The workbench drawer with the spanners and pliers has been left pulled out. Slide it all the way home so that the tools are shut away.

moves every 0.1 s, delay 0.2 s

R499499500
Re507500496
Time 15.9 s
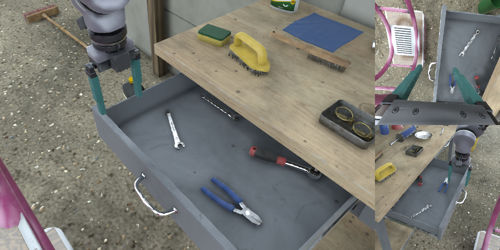C544 R463620390500600500577500564080e425492327

Re517500491
Re524501487
Re526502486
Re527503486
R499500500e527505486
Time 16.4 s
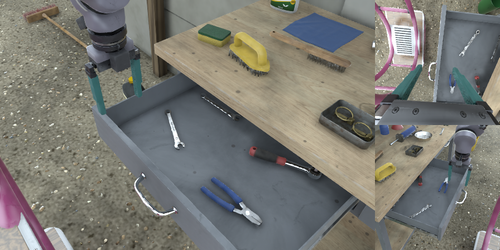C544 R463619390500600500577500564080e434493322

Re527506487
Re527508487
Re528509486
Re529511486
Re529513486
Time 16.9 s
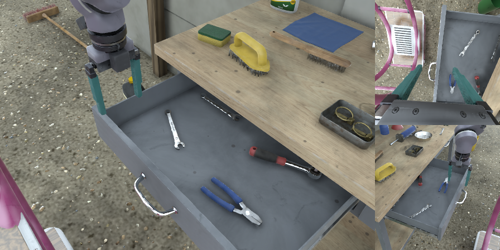C544 R463620390500600500577500564080e448496314

R499499499500500500460e529515487
R498500498500498499460e519510490
R496501496500496499460e507503495
R491504493500491497500e498497499
R489509490500487495500
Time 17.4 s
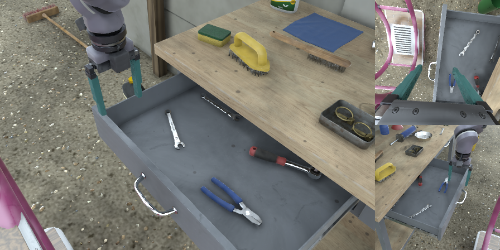C544 R463620389501600500575499566080e459501309

R489514489499484495460
R491518491499483494460
R493520493499482494500
R494521495499482494500
R496521496500482494500
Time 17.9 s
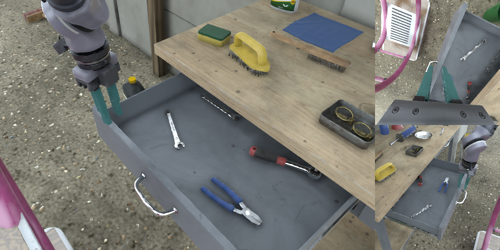C544 R458629384512599501550494587000e456500311

R497522497500482493500
R498522498500482493500
R498522498499482494500
R499522498499482494500e498509513
R501522499500482494500
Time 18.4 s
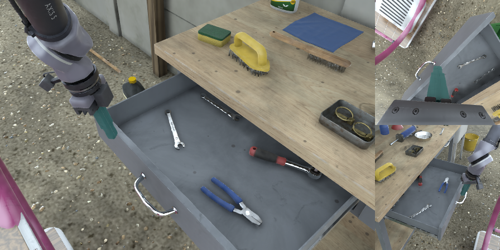C544 R457640382521598505520491597000e454503318

R501522500500482494500
R501522500500482493500
R501521500500482493500
R501521500499482494500
R502522501499482494500
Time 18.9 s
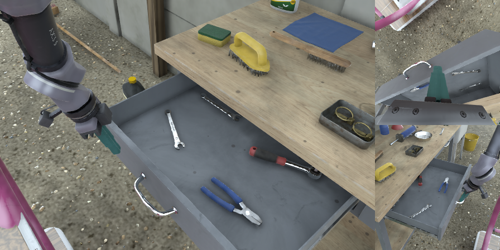C544 R458654382530594514482491598000e451509326

R503522501500482493500e508519509
R502522501500482494500
R503521501500482494500
R503520502500483494500
R503518501500485494500
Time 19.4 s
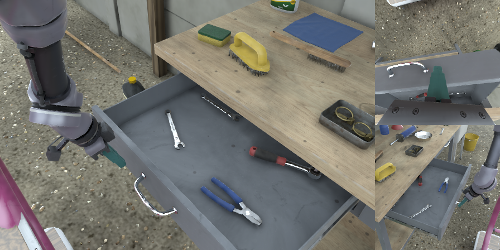C544 R459665383534591523453496588000e454518331

R502513501500488496500
R501508501500492497500
R501504500500496498500
R500501500
hold
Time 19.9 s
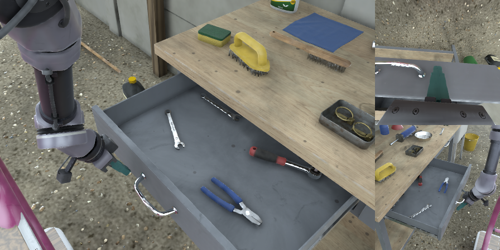C544 R461672383535589529437500577000e457525334

R499499500
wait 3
R499498500
hold
hold
R503500502
R507500505e498500502
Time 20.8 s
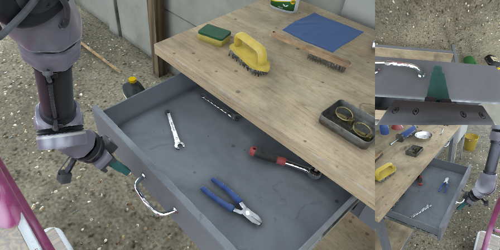C544 R461671383535589529437500577000e457525334

R509500507
R510500510
R515500513501500498500
R522499519503500497500
R531500526505500495500e504511503
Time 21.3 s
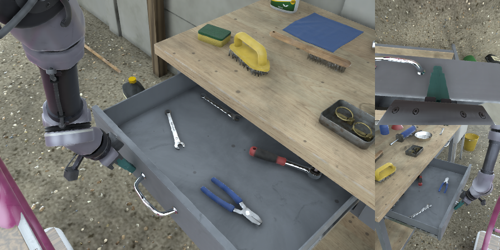C544 R466672387536589529437500577000e457526334

R537500531506500493500
R541500534507500491500
R542500535508500490500e506522506
R542500535508500489500e505524507
R541500535509500489500e506526507
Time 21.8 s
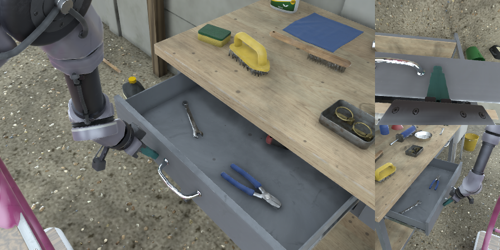C544 R482672401545581537436500577000e460534336

R541499535509500490500e506528506
R540499534509500490500e505530506
R540499534508500490500e504532506
R540499534508500490500e503533506
R539499534507500492500e502534506
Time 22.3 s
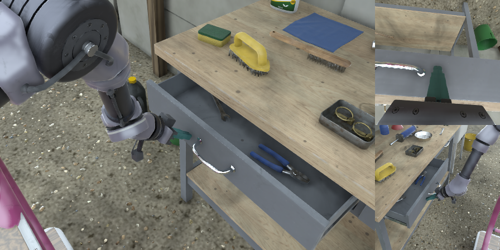C544 R507673421560562550436500577000e463550340

R537499532506500493500e501534505
R533499528504500495500e500531504
R528499524502500497500e499527503
R521499518e499521502
R515499513e499516502
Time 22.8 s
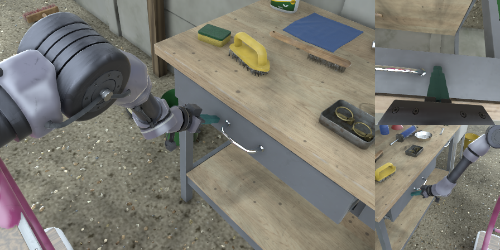C544 R526673437567551555437500577000e463567343

R510499509e499511501
R506499506e499508501
R504499504e499506501
R503498504e499505501
R503499503e499504501
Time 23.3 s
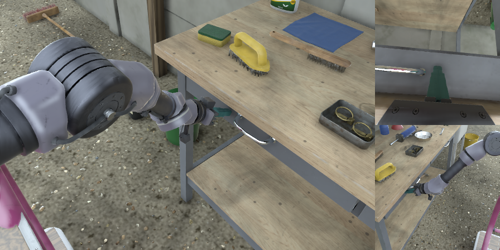C544 R532673442567551555436500577000e462573343

hold
hold
R497497498
R490495492501500499540
R477492482500500500540
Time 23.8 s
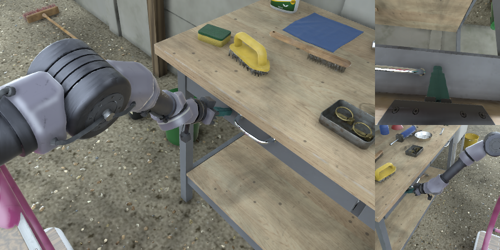C544 R532672442567551555437500577000e462572343

R469487475500500500540
R467482472500500500540e499458496
R469481474500500500540e485457505
R477483481500500500540e474464513
R485488488500500500540e471475516
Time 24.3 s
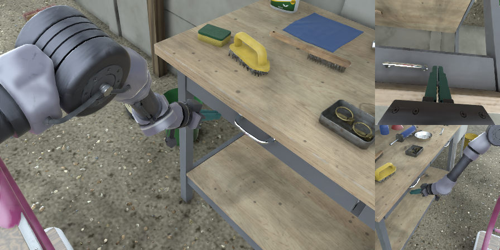C544 R519667431567550555436500577034e461553342

R493493493e481487511
hold
hold
hold
hold
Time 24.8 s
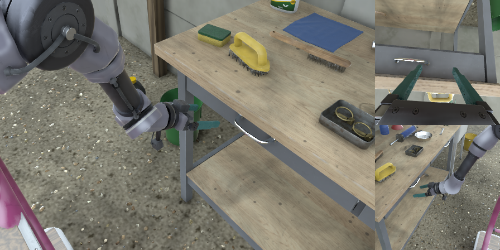C544 R514663427567550555436500577080e453547347

hold
hold
hold
hold
hold
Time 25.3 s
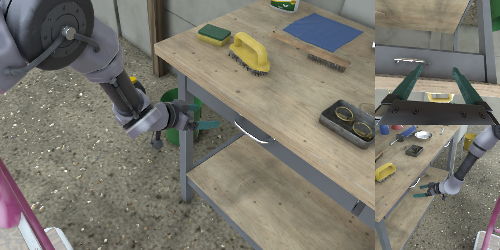C544 R514663427567550555436500577080e453547347

hold
hold
hold
hold
hold
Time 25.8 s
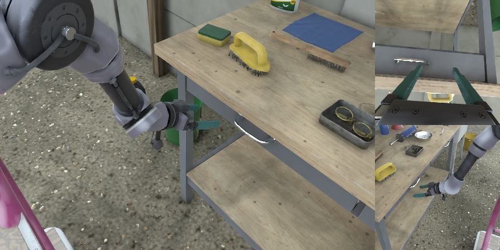C544 R514663427567550555436500577080e453547347

done
